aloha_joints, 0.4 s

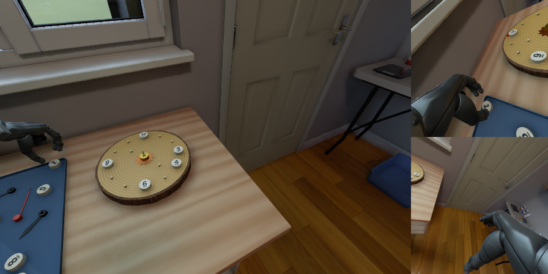R joints 169 81 -89 114 -72 115 -142, 299 -378 362, 1 0 -100, 100 0 1, 96, tips 15 -12 123, 21 106 124, 4 106 125, -13 107 122, -28 104 102. L joints 119 77 -109 81 101 -52 -12, 557 506 62, 0 0 -100, -98 21 0, 38, tips 15 -20 124, 23 -73 125, 6 -73 125, -10 -40 66, -22 -39 60. Torso joints 159. Base. Head 3 29. Camera 184 6 465, 76 4 -65, 5 -100 -1
[2.073, 1.350, -1.910, 1.417, 1.764, -0.902, -0.207, 0.40, 0.015, -0.020, 0.124, 0.023, -0.073, 0.125, 0.006, -0.073, 0.125, -0.010, -0.040, 0.066, -0.022, -0.039, 0.060, 2.947, 1.413, -1.560, 1.996, -1.256, 2.010, -2.485, 1.00, 0.015, -0.012, 0.123, 0.021, 0.106, 0.124, 0.004, 0.106, 0.125, -0.013, 0.107, 0.122, -0.028, 0.104, 0.102, 0.159, 0.000, 0.000, 0.000, 0.052, 0.510]

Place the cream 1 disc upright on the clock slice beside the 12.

[2.023, 1.353, -1.923, 1.396, 1.769, -0.835, -0.214, 0.40, 0.015, -0.020, 0.124, 0.023, -0.074, 0.125, 0.006, -0.074, 0.125, -0.010, -0.040, 0.066, -0.022, -0.039, 0.060, 2.947, 1.414, -1.561, 1.997, -1.257, 2.010, -2.485, 1.00, 0.015, -0.012, 0.123, 0.021, 0.106, 0.124, 0.004, 0.106, 0.125, -0.013, 0.107, 0.122, -0.028, 0.104, 0.102, 0.159, 0.000, 0.000, 0.000, 0.053, 0.509]
